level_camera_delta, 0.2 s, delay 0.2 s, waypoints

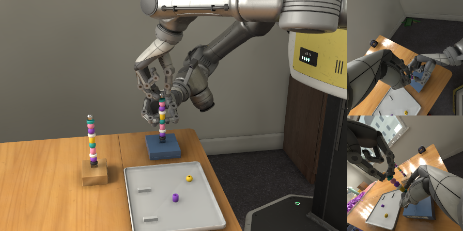R -30 533 1112, 12 28 -95, -99 0 -13, 3, tips 17 37 122, 19 64 124, 7 49 67, -11 46 60. L -31 450 1115, 26 97 -6, 94 -26 -23, 8, tips 17 -38 134, 26 -62 136, 6 -62 135, -11 -47 60. Base. Camera 617, 0 42 91, 100 0 0

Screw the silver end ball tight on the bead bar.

R500500500500500501497t497507497i501494497m500499501r500499501 L501500501500406500509t499505500i500494500m500495500r500500500 B500500500
